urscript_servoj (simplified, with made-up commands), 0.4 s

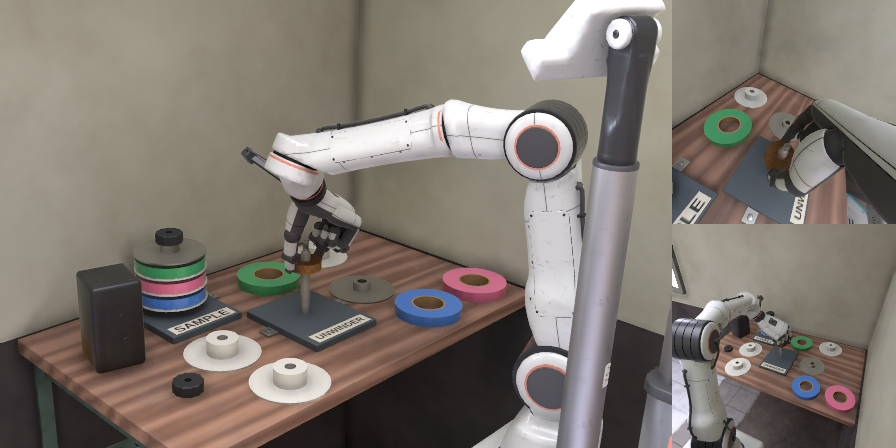R joints -18 3 105 -67 85 98, 603 13 129, 29 2 -96, 7 -100 0, 35, tips 22 28 176, 22 104 178, 9 64 89, -14 61 79, -31 60 72. Torso joints 320. Base. Camera -503 1082 757, 65 -68 -34, -71 -70 2
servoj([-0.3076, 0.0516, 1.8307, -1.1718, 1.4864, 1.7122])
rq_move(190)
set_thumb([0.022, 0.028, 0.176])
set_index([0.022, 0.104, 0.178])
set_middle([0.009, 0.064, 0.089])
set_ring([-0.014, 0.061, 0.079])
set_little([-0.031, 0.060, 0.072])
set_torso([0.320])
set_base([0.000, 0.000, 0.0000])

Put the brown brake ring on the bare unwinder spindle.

servoj([-0.3080, 0.1137, 1.9429, -1.1629, 1.3266, 1.9014])
rq_move(219)
set_thumb([0.024, 0.045, 0.173])
set_index([0.024, 0.087, 0.175])
set_ring([-0.014, 0.062, 0.079])
set_little([-0.031, 0.059, 0.073])
set_base([0.000, 0.000, 0.0001])
